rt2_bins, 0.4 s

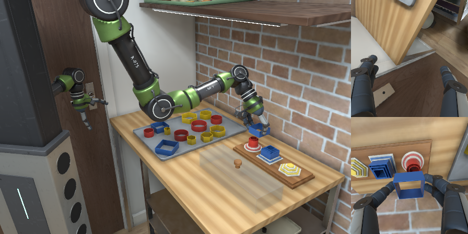R 371 -684 121, 19 -20 -96, 74 67 0, 55, tips 0 -37 145, 12 36 147, -12 36 147. L 457 78 100, 53 -27 -80, -76 27 -60, 126, tips 0 75 145, 12 -74 147, -12 -74 147. Base. Camera -713 -603 682, 88 21 -43, 21 -98 -4

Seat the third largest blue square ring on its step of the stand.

0 92 106 116 128 128 128 172 128 128 128 128 128 128 128 128 128 128 128 128 128 128 128 0 128 128 128 128 128 128 128 128 128 128 128 128
